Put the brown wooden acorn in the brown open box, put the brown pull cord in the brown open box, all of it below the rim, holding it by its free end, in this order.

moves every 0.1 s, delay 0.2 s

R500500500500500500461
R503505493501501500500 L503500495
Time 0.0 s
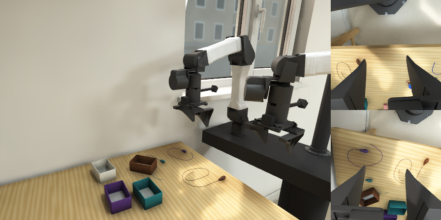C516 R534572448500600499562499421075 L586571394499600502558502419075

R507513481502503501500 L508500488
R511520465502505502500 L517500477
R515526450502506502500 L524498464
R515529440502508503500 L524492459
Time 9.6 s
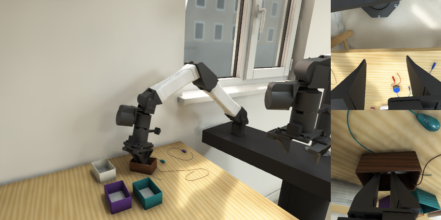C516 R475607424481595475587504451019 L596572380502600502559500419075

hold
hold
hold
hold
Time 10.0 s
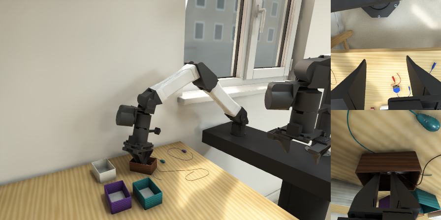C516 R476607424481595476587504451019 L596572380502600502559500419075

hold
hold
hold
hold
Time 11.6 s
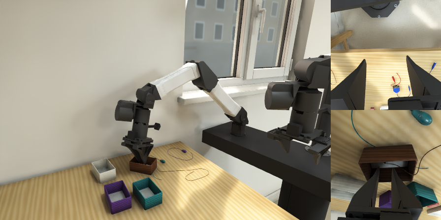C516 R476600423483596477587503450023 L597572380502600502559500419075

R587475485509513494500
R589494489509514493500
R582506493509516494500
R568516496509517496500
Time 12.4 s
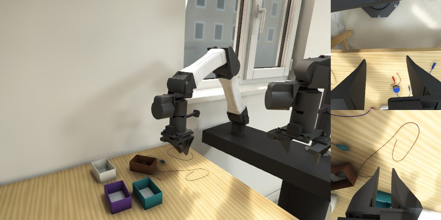C516 R517591417496600495578500437023 L597572380502600502559500419075

R498529498
hold
R499515502
R498512502
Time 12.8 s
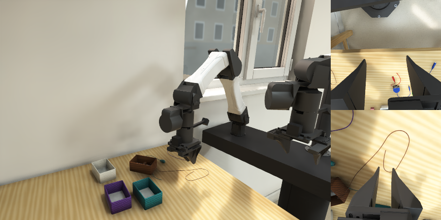C516 R522599416497600499572501431023 L597572380502600502559500419075

R497519503503503501500
R495527504503503501500
R495535505
R497540506504503501500
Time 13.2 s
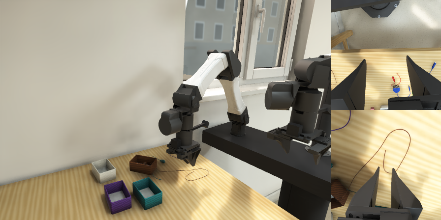C516 R522600416497600499571501430023 L597572380502600502559500419075

R498539507
R498533506
R497525505
hold
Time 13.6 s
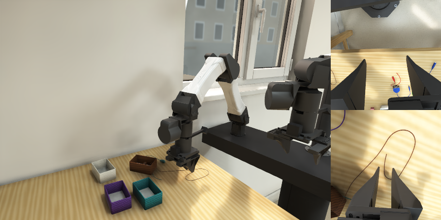C516 R521608416497600500571502429023 L597572380502600502559500419075

hold
R497514504502502501477
hold
hold
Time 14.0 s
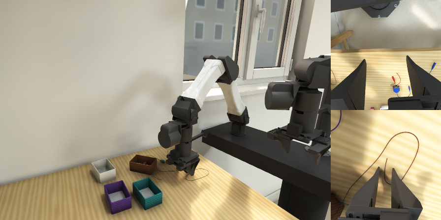C516 R521610416497600501571503429023 L597572380502600502559500419075

hold
hold
hold
R499490502500502502500
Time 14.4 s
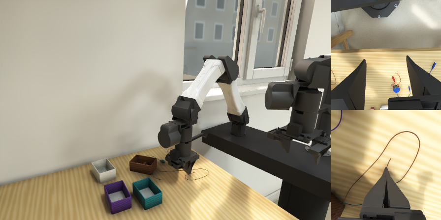C516 R521610416496600501570503429000 L597572380502600502559500419075

R499466501499503505500
R500442504496505509500
R500419507493506513500
R493403507489507518500
R488402508488507520500
R485412512490506519500
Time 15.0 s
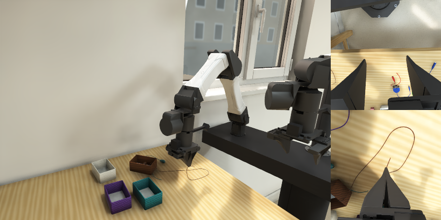C516 R520598416489599495569504427000 L597572380502600502559500419075

R481420515491505518500
R473419516491505519500
R467412515489504522500
R463407515487503523500
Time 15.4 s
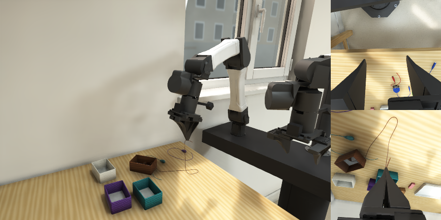C516 R516573417472594483565506424000 L597572380502600502559500419075

R462405515486503523500
R462408513486502523500
R463413510486502522500
R463417507486502522500
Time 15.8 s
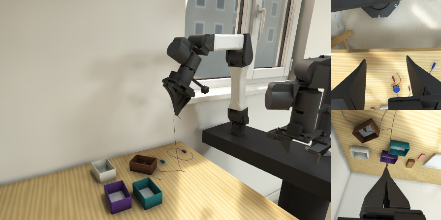C516 R505549419452583473559508420000 L597572380502600502559500419075

R462418506486502522500
R462416504485502522500
R461416503485501523500
R461422502485501521500
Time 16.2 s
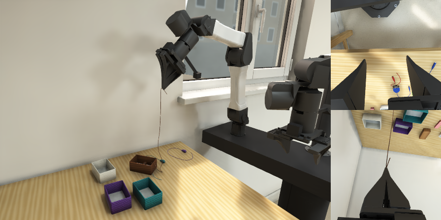C516 R494526422434567466553509416000 L597572380502600502559500419075

R462433501487502518500
R467450501489502512500
R474465501491501508500
R484482500493500503500
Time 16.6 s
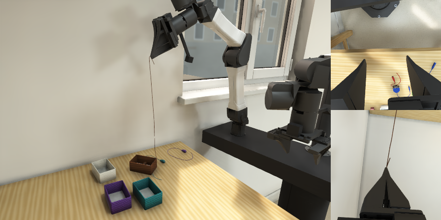C516 R483501424420545461547508412000 L597572380502600502559500419075

hold
hold
hold
R499507497499499496500
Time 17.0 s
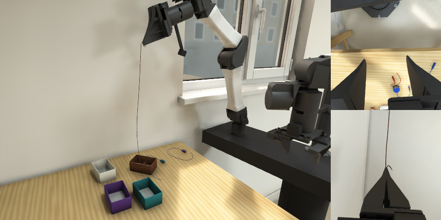C516 R478493425416536459545506411000 L597572380502600502559500419075

hold
hold
hold
hold
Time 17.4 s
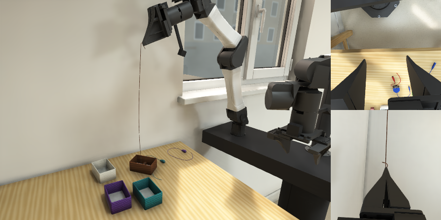C516 R478493425416537459546506411000 L597572380502600502559500419075

hold
hold
hold
hold
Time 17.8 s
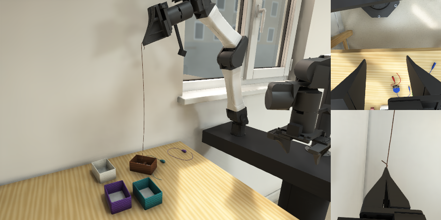C516 R478493425416537459546506411000 L597572380502600502559500419075

hold
hold
hold
hold
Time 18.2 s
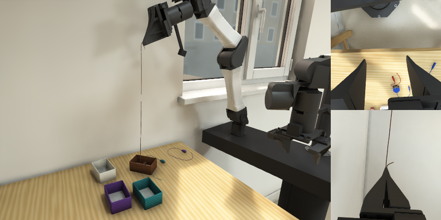C516 R478493425416537459546506411000 L597572380502600502559500419075

hold
hold
hold
R500513499499500496500
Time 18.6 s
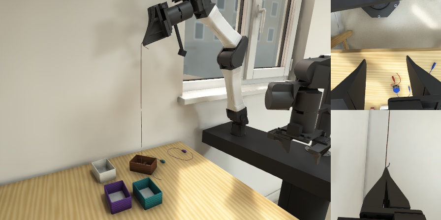C516 R478493425416537459546506411000 L597572380502600502559500419075

R502523500500500494500
R502540501502500490500
R502552501504500488500
R501555500504500487500
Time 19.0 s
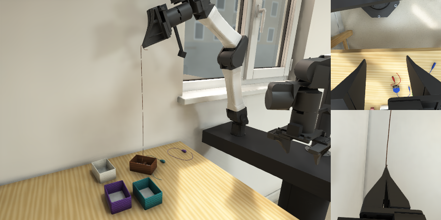C516 R478497425418540460546505411000 L597572380502600502559500419075

R499555499504500488500
R498557498505500488500
R496561497505501487500
R495564498506501487500
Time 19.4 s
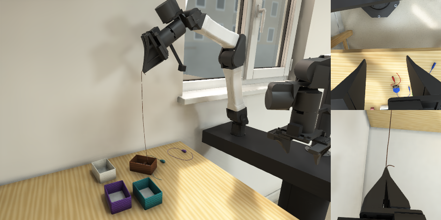C516 R478518425426557464547505412000 L597572380502600502559500419075

R495568499506501486500
R494573498507501485500
R494576498508501484500
R494577497508501484500
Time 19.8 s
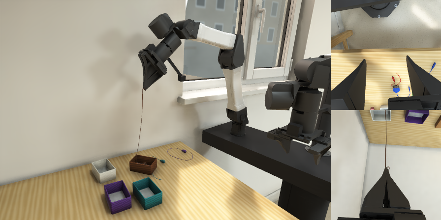C516 R479533425434568468547505412000 L597572380502600502559500419075

R495576497508501484500
R497577499509501484500
R499576501509501483500
R501573502509501483500
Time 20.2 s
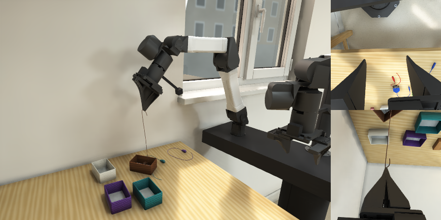C516 R478553425445579474548504412000 L597572380502600502559500419075

R502569502510501483500
R504569503510501482500
R505568503511501482500
R504561503510501484500
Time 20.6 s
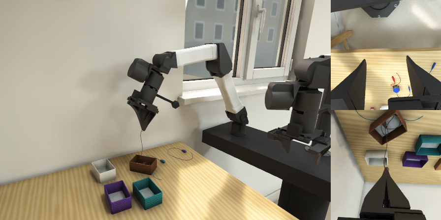C516 R478572425458589480549503413000 L597572380502600502559500419075

R503551502509501487500
R503535502
R502520502505501495500
hold
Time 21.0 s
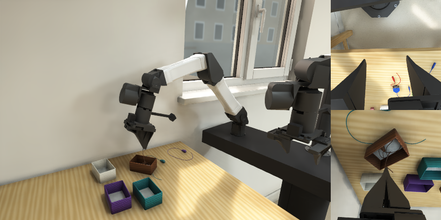C516 R479590425472595487549503413000 L597572380502600502559500419075

hold
hold
hold
hold
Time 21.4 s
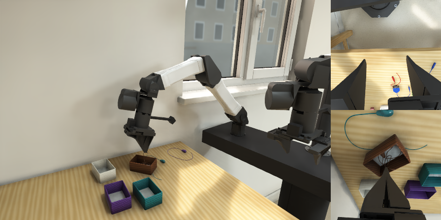C516 R479593426475596489549503413000 L597572380502600502559500419075

hold
hold
hold
hold
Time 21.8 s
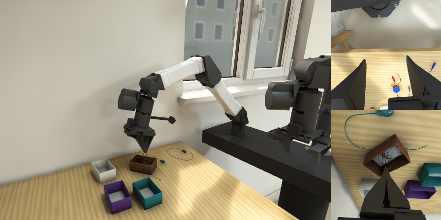C516 R479593426475596489549503413000 L597572380502600502559500419075

hold
hold
hold
hold
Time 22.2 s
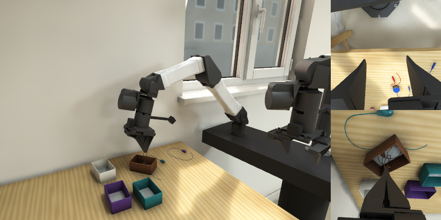C516 R479593426475596489549503413000 L597572380502600502559500419075

hold
hold
hold
hold
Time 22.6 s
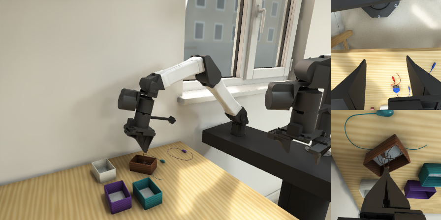C516 R479593426475596489549503413000 L597572380502600502559500419075

hold
hold
hold
hold
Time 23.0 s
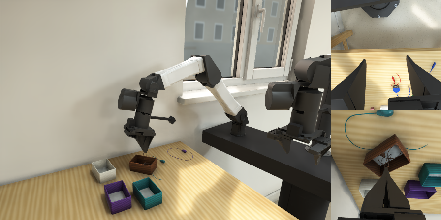C516 R479593426475596489549503413000 L597572380502600502559500419075

hold
hold
hold
hold
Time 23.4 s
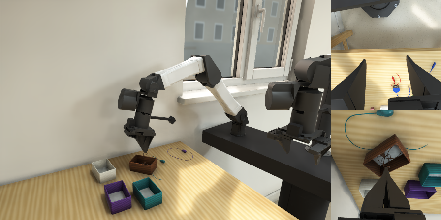C516 R479593426475596489549503413000 L597572380502600502559500419075

hold
hold
hold
hold
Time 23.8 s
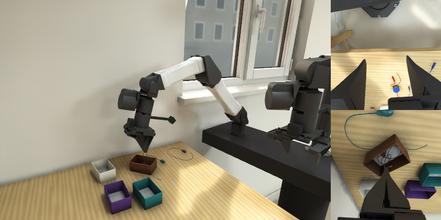C516 R479593426475596489549503413000 L597572380502600502559500419075

hold
hold
hold
hold
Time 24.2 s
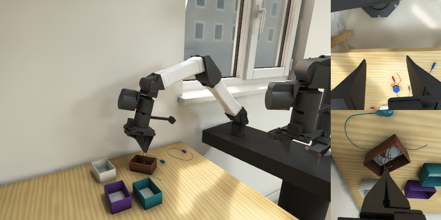C516 R479593426475596489549503413000 L597572380502600502559500419075

hold
hold
hold
hold
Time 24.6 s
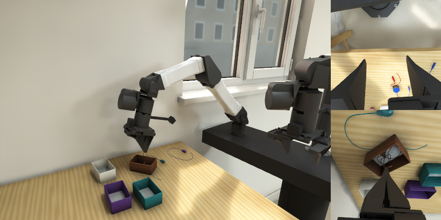C516 R479592425475596489549503413000 L597572380502600502559500419075

hold
hold
hold
hold
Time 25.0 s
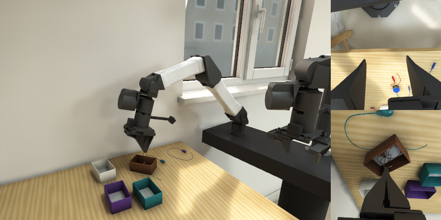C516 R479592425475596489549503413000 L597572380502600502559500419075

hold
hold
hold
hold
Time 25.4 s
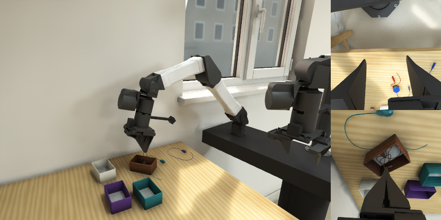C516 R479592425475596489549503413000 L597572380502600502559500419075

hold
hold
hold
hold
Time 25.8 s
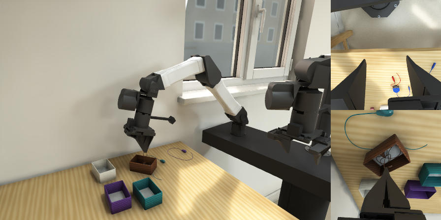C516 R479592425475596489549503413000 L597572380502600502559500419075

hold
hold
hold
hold
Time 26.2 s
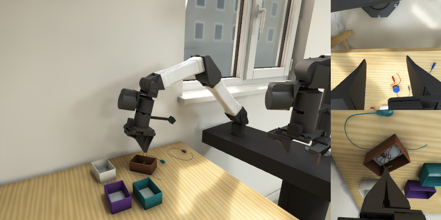C516 R479592425475596489549503413000 L597572380502600502559500419075

hold
R499505499
R494511495501501501500
R489520491501500503500
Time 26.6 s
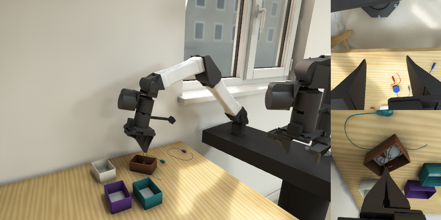C516 R479592425475596489549503413000 L597572380502600502559500419075

R490533491502500503500
R492543492502499503500
R495545495
R500543499503500501500
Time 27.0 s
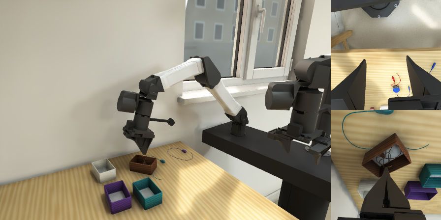C516 R478595424474596489549503413000 L597572380502600502559500419075

hold
R499525500
R498517499
hold
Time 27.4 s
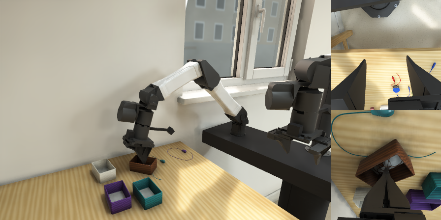C516 R478603424473596489550504413000 L597572380502600502559500419075

hold
hold
R503515501503500499514
hold
hold
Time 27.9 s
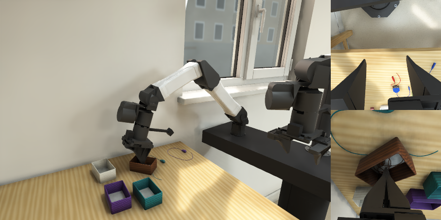C516 R477603423471595489550504413000 L597572380502600502559500419075

hold
hold
hold
hold
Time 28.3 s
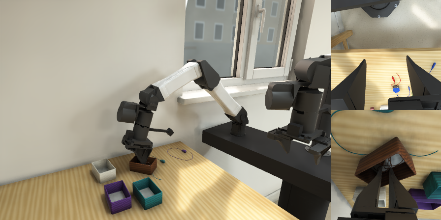C516 R477603423471595489550505413014 L597572380502600502559500419075

hold
hold
hold
hold
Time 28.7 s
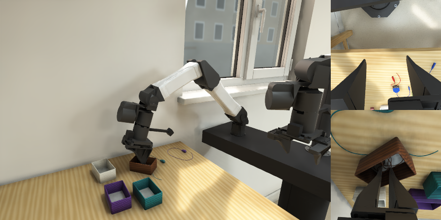C516 R477603423471595489550505413014 L597572380502600502559500419075

hold
hold
hold
hold
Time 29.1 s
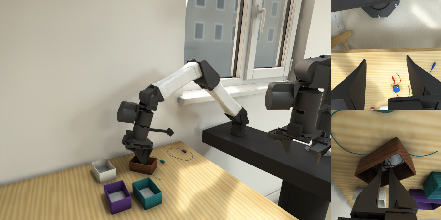C516 R477603423471595489550505413014 L597572380502600502559500419075

hold
hold
hold
hold
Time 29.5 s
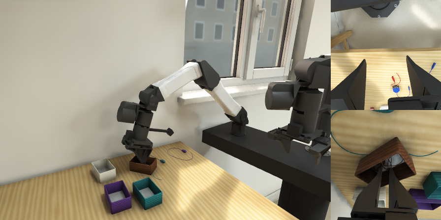C516 R477603423471595489550505413014 L597572380502600502559500419075

hold
hold
hold
hold
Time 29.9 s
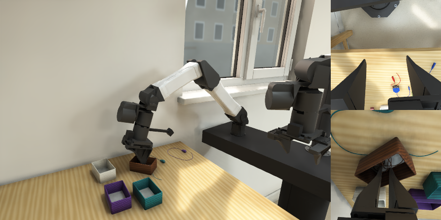C516 R477603423471595489550505413014 L597572380502600502559500419075

hold
hold
R500493500502500500508
R498473499501500502500
